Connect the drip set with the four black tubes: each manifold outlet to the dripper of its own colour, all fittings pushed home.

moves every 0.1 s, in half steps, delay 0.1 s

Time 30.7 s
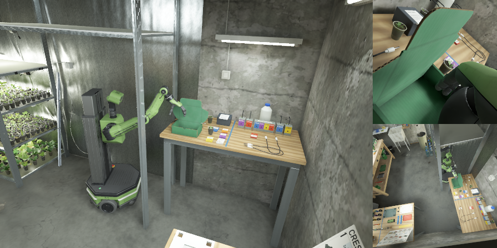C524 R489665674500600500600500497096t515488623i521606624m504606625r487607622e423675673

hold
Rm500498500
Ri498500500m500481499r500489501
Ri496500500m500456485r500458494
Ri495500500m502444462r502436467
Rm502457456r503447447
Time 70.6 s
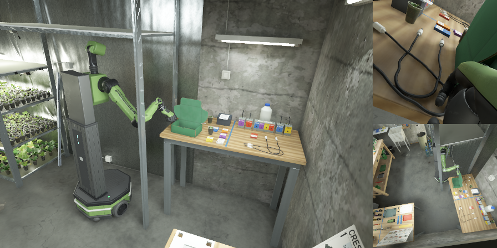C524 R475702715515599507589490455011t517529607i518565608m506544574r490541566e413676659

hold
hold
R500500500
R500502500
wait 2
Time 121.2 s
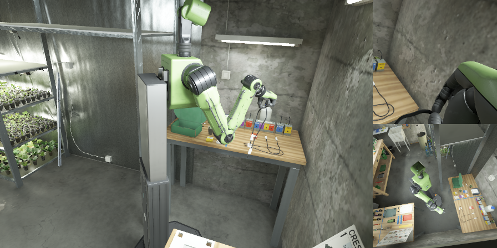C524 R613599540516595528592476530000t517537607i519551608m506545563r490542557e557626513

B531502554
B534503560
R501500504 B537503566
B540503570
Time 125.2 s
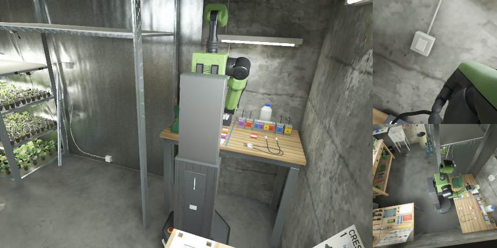C524 R594599677488595529533476591000t517537607i519551608m506545563r490542557e581626615

hold
hold
hold
hold
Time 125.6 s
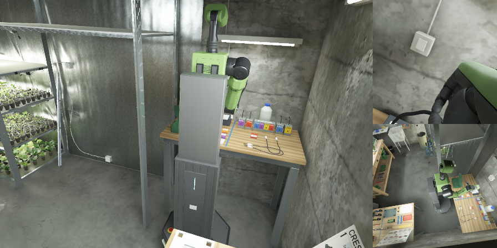C524 R594599677488595529533476591000t517537607i519551608m506545563r490542557e581626615

hold
hold
hold
hold
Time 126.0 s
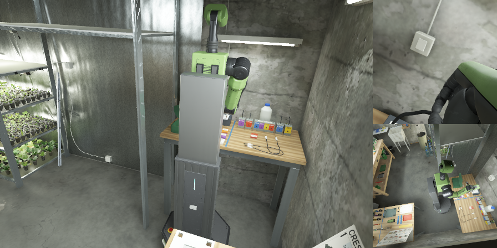C524 R594599677488595529533476591000t517537607i519551608m506545563r490542557e581626615

hold
hold
hold
hold
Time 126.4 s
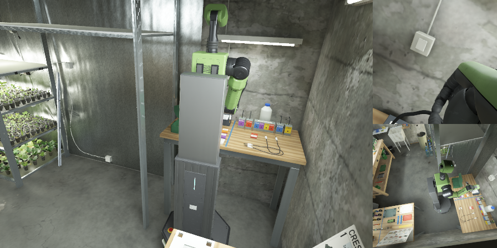C524 R594599677488595529533476591000t517537607i519551608m506545563r490542557e581626615

hold
hold
hold
hold
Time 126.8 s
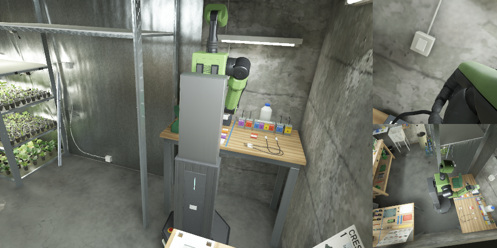C524 R594599677488595529533476591000t517537607i519551608m506545563r490542557e581626615

hold
hold
hold
hold
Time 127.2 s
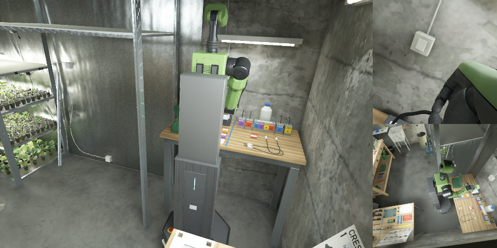C524 R594599677488595529533476591000t517537607i519551608m506545563r490542557e581626615

hold
hold
hold
hold
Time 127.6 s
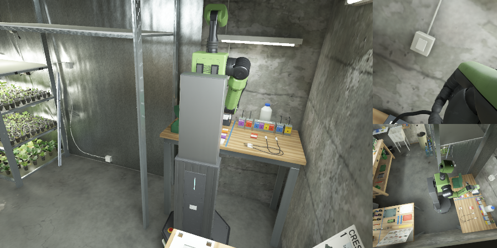C524 R594599677488595529533476591000t517537607i519551608m506545563r490542557e581626615

hold
hold
hold
hold
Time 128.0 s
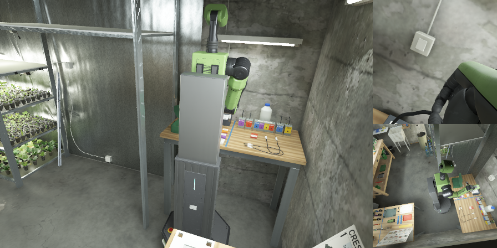C524 R594599677488595529533476591000t517537607i519551608m506545563r490542557e581626615

hold
hold
hold
hold
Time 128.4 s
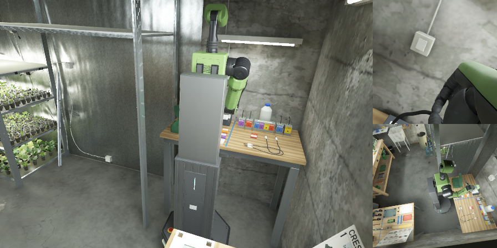C524 R594599677488595529533476591000t517537607i519551608m506545563r490542557e581626615

hold
hold
hold
hold
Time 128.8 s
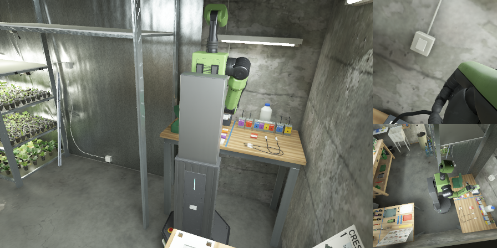C524 R594599677488595529533476591000t517537607i519551608m506545563r490542557e581626615

hold
hold
hold
hold
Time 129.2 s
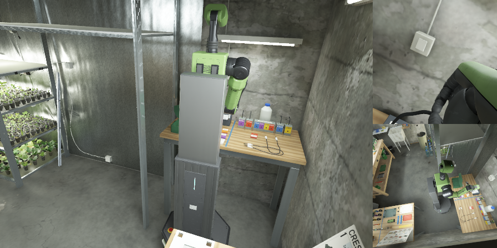C524 R594599677488595529533476591000t517537607i519551608m506545563r490542557e581626615

hold
hold
R521506505493502495500
R542514513488502487500
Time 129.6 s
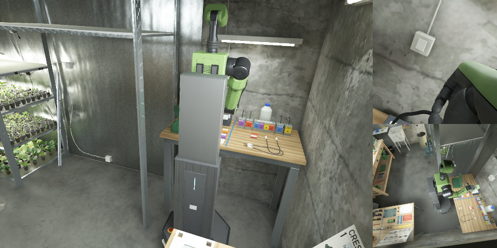C524 R594599677488595529533476591000t517537607i519551608m506545563r490542557e581626615

R563520518484502482500
R573522519481504480500
R578518514479506480500
R580516510480506482500i501494496
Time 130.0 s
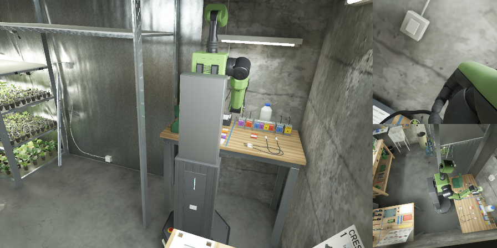C524 R608604680501599517533484593000t518537607i519551608m506545563r490542557e591625616

R580516508482508484500t501508496i502493496r500501499
R575522507482508486500t501509495i502492495m500500499
R559542507483506492500t501510494
R537566507486504498500t499509495
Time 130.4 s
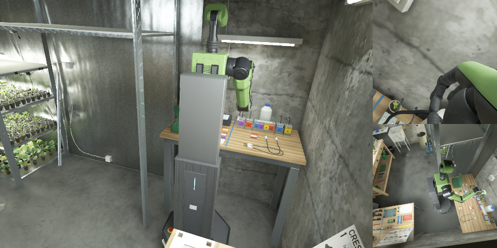C524 R624608681511599503537493593000t518536608i521551608m506545563r490543556e604621617

R517580504t500508496i501493496
R503580494498502500500t500506497i501495497
R490572471502502500500
R484562452504502499500m500500501
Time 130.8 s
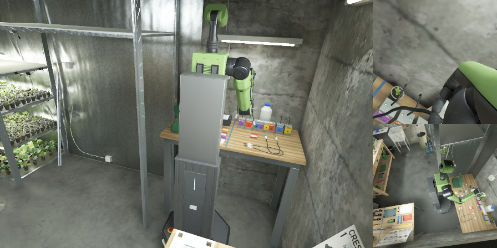C524 R627624681511599497538498592000t517537608i519551608m506545563r490543556e605625609

R480554440
R478552436502500500500r500499501
R478556438502500500500
R481560442502502502500
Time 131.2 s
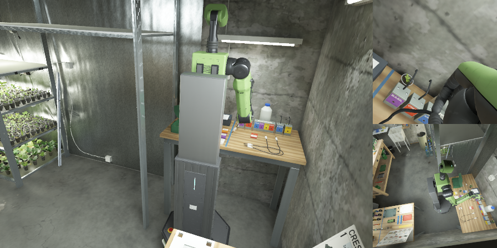C524 R623635669511599500539496592000t517537608i519551608m506545563r490543556e601633592

R481560444502502502500
R481560446502500502500
R481562446502498502500
R481562444
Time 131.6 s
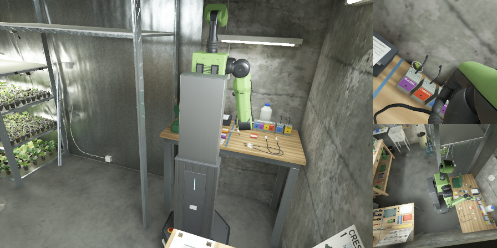C524 R619648657511599502539494592000t517537608i519551608m506545563r490542557e597636573

R481562444501500504500
R481560444501500504500
R481560446501498504500
R479562446501498504500
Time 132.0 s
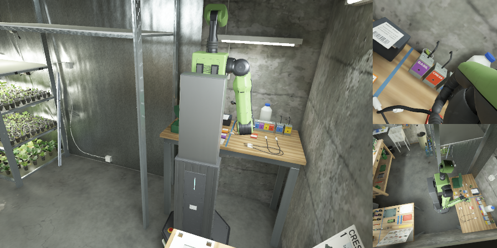C524 R615661646508600502539495592000t517537608i519551608m506545563r490542557e594635554

R479562446501498504500
R481562444499498504500
R481560444499498504500
R481562444499498504500
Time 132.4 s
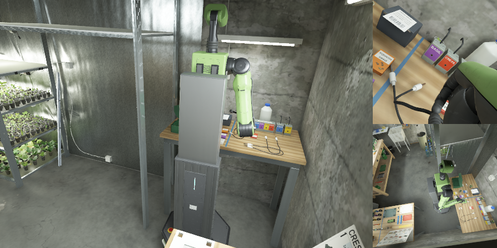C524 R611673634506600502538496593000t517537608i519551608m506545563r490542557e590631539

R481562446499496504500
R481562446
R481562446498498502500
R481560446498498502500
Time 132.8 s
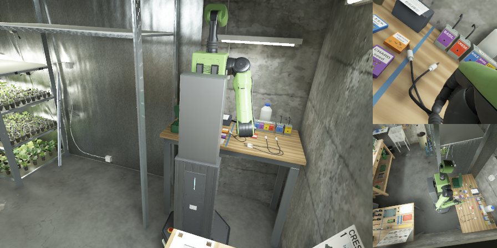C524 R607686623503600501536498593000t517537608i519551608m506545563r490542557e586626529

R481558448500498502500
R481556448500498502500
R484546456
R488534467498498500500
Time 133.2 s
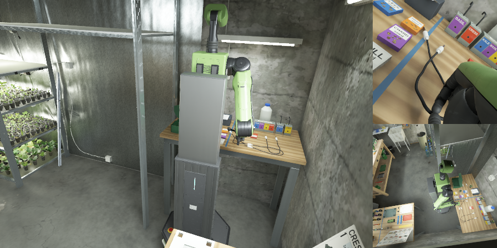C524 R604698612501600501534499594000t517536608i519551608m506545563r490542557e583622522

R492520481
hold
hold
hold
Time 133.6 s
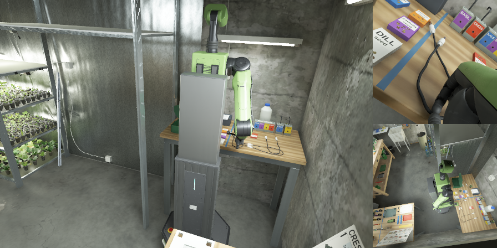C524 R602702609501600500533499594000t517536608i519551608m506545563r490542557e581621521

hold
R500498500
Rt500503497i500500498m500500502r500499502
Rt500497498i499508499m500499507r500499505
Rt500493499i498513500m500499509r500499505
Rt500491500i498513500r500499506
R500496500t500494501i499508501m500500505r500499505
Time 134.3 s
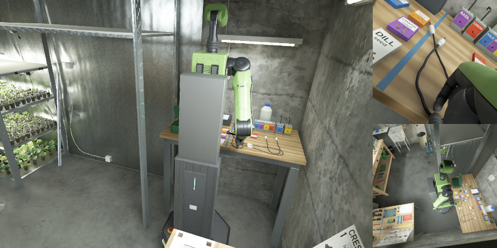C524 R602702609501600500534499594001t517534606i518558607m507543569r490541561e581621521

R500478500r500499504
R501458506500498498500
R509444527
R520438550500502498500
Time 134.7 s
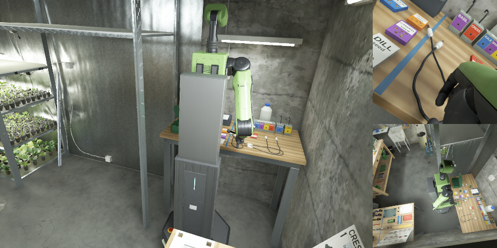C524 R602697609502600500533499594011t517529607i517566608m507543574r490540566e582620519

R529438571500506498500
R532440581500506498500
R533442583500508498500
R529450571500508498500
